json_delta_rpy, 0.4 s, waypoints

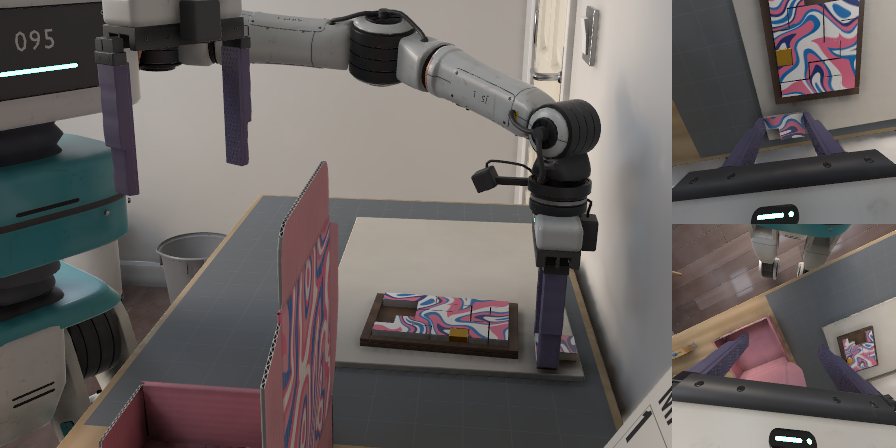R 372 12 282, 0 0 -100, 0 100 0, 128. L 599 361 32, 0 0 -100, -50 87 0, 70. Base. Camera 1004 -509 491, -61 72 -32, 77 64 0

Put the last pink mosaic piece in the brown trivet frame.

{"right": {"position": {"x": -0.2, "y": 0.0, "z": 0.1}}, "left": {"position": {"x": -27.7, "y": -6.1, "z": 23.3}, "rotation": {"roll": 0.2, "pitch": 0.2, "yaw": 0.4}, "grip": 0.52}, "base": {"forward": -0.7, "left": 0.0, "turn_left": 0.0}}
